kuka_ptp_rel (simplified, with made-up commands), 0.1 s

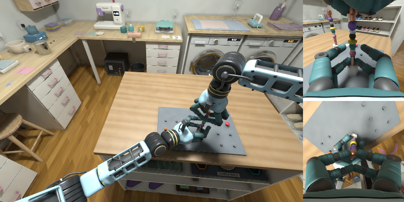R joints 102 47 -100 107 -82 87 6, 454 -170 151, -1 0 -100, -60 -80 0, 9, tips 19 -13 107, 19 13 108, -19 5 107, -19 -5 106. L joints 19 9 -55 94 38 -14 73, 466 -180 82, 50 -86 -11, -87 -50 0, 32, tips 19 24 131, 19 -24 131, -19 -13 129, -19 9 128. Torso joints 721. Base. Camera 134 6 562, 69 6 -72, 9 -100 0

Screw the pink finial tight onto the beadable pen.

R: PTP_REL {A1 0.65, A2 -0.73, A3 -0.75, A4 -0.95, A5 0.51, A6 -0.38, A7 11.74}
R: GRIP(0.0)
L: PTP_REL {A1 -0.03, A2 -0.05, A3 0.10, A4 0.11, A5 -0.08, A6 -0.18, A7 0.04}
L: GRIP(31.7)
SET_torso({t1 -0.8})
